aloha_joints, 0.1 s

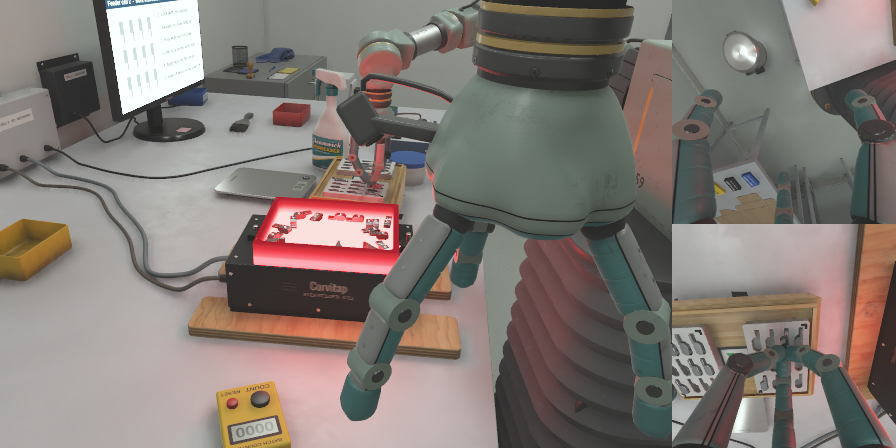R joints 115 65 -123 107 -110 92 143, 446 -392 122, 0 0 -100, 67 74 0, 0, tips 0 -7 147, 6 6 147, -8 4 147. L joints 135 65 -110 105 -117 135 -100, 399 389 327, 0 0 -100, 0 -100 0, 142, tips 0 82 147, 71 -41 147, -71 -41 147. Torso joints 311. Base. Camera 477 626 517, 4 -89 -45, -100 -5 2
[2.363, 1.136, -1.922, 1.827, -2.036, 2.348, -1.753, 1.00, 0.000, 0.082, 0.147, 0.071, -0.041, 0.147, -0.071, -0.041, 0.147, 2.015, 1.128, -2.155, 1.860, -1.921, 1.606, 2.491, 0.00, 0.000, -0.007, 0.147, 0.006, 0.006, 0.147, -0.008, 0.004, 0.147, 0.311, 0.000, 0.000, 0.000]

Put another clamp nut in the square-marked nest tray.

[2.362, 1.136, -1.922, 1.827, -2.036, 2.348, -1.753, 1.00, 0.000, 0.082, 0.147, 0.071, -0.041, 0.147, -0.071, -0.041, 0.147, 2.002, 1.126, -2.156, 1.863, -1.928, 1.594, 2.500, 0.00, 0.000, 0.006, 0.140, -0.008, -0.005, 0.137, 0.007, -0.005, 0.137, 0.311, 0.000, 0.000, 0.000]
